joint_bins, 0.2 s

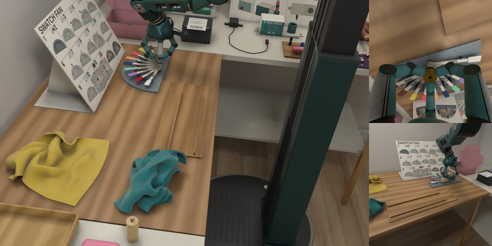R joints 15 19 58 -33 -100 -56, 409 -150 55, 1 0 -100, 74 67 0, 22, tips 0 -20 135, 16 9 135, -17 10 136. Torso joints 834. Base. Camera 196 1151 766, 6 -80 -60, -99 -13 7

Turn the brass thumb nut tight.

138 145 99 165 106 198 12 128 128 128 129 129 129 127 128 128 128 128 128 128
